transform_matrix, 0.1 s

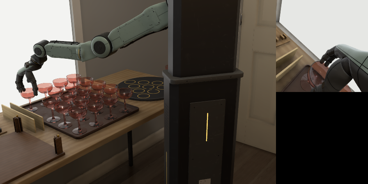R 560 665 893, 0 1 -100, 71 71 1, 81, tips 20 5 149, 31 105 150, 8 106 150, -14 48 80. Camera -1223 453 1509, 92 -19 -35, -21 -98 -3
matrix: -0.708 0.706 0.004 0.560 0.706 0.708 0.008 0.665 0.003 0.009 -1.000 0.893; gripper: 0.081; thumb: 0.020 0.005 0.149; index: 0.031 0.105 0.150; middle: 0.008 0.106 0.150; ring: -0.014 0.048 0.080

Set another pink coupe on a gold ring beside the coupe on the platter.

matrix: -0.708 0.707 0.004 0.560 0.707 0.707 0.008 0.665 0.003 0.009 -1.000 0.891; gripper: 0.074; thumb: 0.020 0.006 0.149; index: 0.030 0.101 0.150; middle: 0.008 0.100 0.150
